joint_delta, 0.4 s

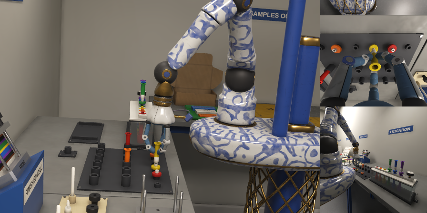R joints -73 31 -42 127 38 33 -59, 357 216 77, 3 1 -100, 49 87 3, 8, tips 0 -10 144, 11 7 145, -10 7 145. Torso joints 568. Base. Camera 450 1569 512, -7 -98 -21, -100 5 7

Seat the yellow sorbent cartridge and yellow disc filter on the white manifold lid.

R519527522498535484471536t500532475i460476457m540476456 T499 B500500500
